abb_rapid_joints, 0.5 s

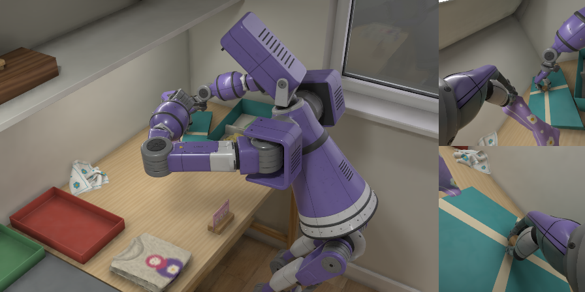R joints 101 40 -98 52 107 -32 -21, 671 -280 39, 1 3 -100, 92 40 2, 15, tips 16 35 122, 22 62 124, 4 69 124, -12 62 122. L joints 112 34 -83 111 45 -50 51, 556 -53 281, 30 -25 -92, -71 59 -39, 0, tips 15 -49 122, 22 -58 128, 4 -42 123, -13 -47 122. Torso joints 426. Base. Camera -444 1368 1281, 41 -73 -55, -87 -49 0
T_ROB_R: MoveAbsJ [100.7,40.0,-97.9,51.7,107.3,-31.8,-21.5], vmax, fine, tool0;
T_ROB_R: g_MoveTo 15.2;
T_ROB_R: Set_thumb [15.9,35.2,122.4];
T_ROB_R: Set_index [21.9,62.1,124.1];
T_ROB_R: Set_middle [4.1,68.6,124.2];
T_ROB_R: Set_ring [-12.5,62.4,122.0];
T_ROB_L: MoveAbsJ [112.3,33.6,-83.2,110.8,45.5,-50.1,51.4], vmax, fine, tool0;
T_ROB_L: g_MoveTo 0.0;
T_ROB_L: Set_thumb [14.7,-49.4,122.2];
T_ROB_L: Set_index [22.4,-57.8,127.5];
T_ROB_L: Set_middle [3.7,-41.9,123.0];
T_ROB_L: Set_ring [-12.7,-47.2,121.8];
Set_torso [425.8];
Set_base [0.0,0.0,0.0];

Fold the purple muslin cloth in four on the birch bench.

T_ROB_R: MoveAbsJ [99.5,39.2,-97.3,50.2,108.1,-31.6,-22.9], vmax, fine, tool0;
T_ROB_R: g_MoveTo 0.1;
T_ROB_R: Set_thumb [18.7,60.2,111.5];
T_ROB_R: Set_index [20.2,47.6,118.6];
T_ROB_R: Set_middle [4.7,59.6,122.2];
T_ROB_R: Set_ring [-12.4,62.0,121.8];
T_ROB_L: MoveAbsJ [113.7,32.7,-82.2,109.5,47.8,-49.8,49.9], vmax, fine, tool0;
T_ROB_L: g_MoveTo 0.3;
T_ROB_L: Set_thumb [19.4,-75.0,107.5];
T_ROB_L: Set_index [19.0,-31.2,115.9];
T_ROB_L: Set_middle [4.7,-37.2,120.2];
